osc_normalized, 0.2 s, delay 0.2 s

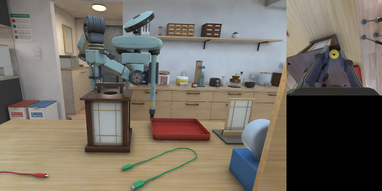R 693 -91 1045, 0 0 -100, -99 15 0, 24. Base. Camera 1322 183 1159, -97 -10 -24, -11 99 3

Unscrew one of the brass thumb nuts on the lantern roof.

[0.004, -0.005, 0.001, 0.010, -0.006, 0.710, 0.69, 0.000, 0.000, 0.000]
